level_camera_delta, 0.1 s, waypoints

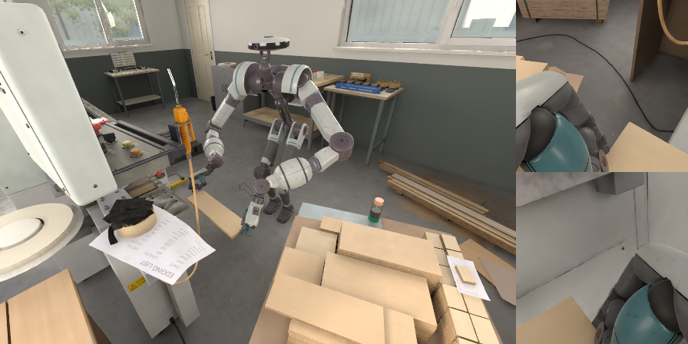R -424 886 1200, -5 75 -66, -100 1 9, 0, tips 30 54 100, 26 61 154, 8 55 93. L -105 881 861, -46 88 7, -11 -13 99, 0, tips 29 -55 100, 25 -66 155, 9 -55 93. Base. Camera 1461, -1 52 85, 100 3 0

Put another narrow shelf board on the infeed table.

R515498489498499499500t499500500i510466481m500499501 L485499516501503503500t500500500i507538481m500501501 B500500500
